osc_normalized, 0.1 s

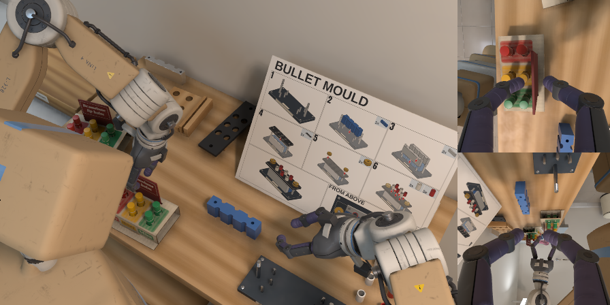R 381 -142 174, -6 74 -67, -100 -7 0, 24, tips 0 -21 146, 0 20 147. L 300 191 109, -14 25 -96, 97 25 -7, 24, tips 0 20 146, 0 -20 146. Base. Camera -34 -427 1009, 44 46 -77, 70 -71 -3

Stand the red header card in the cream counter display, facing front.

[0.000, 0.000, 0.000, 0.000, 0.000, 0.000, 0.62, 0.000, 0.000, 0.000, 0.000, 0.000, 0.000, -0.016, -0.010, 0.081, 0.000, 0.000, 0.000, 0.62, 0.000, 0.000, 0.000, 0.000, 0.000, 0.000, 0.000, 0.000, 0.000]
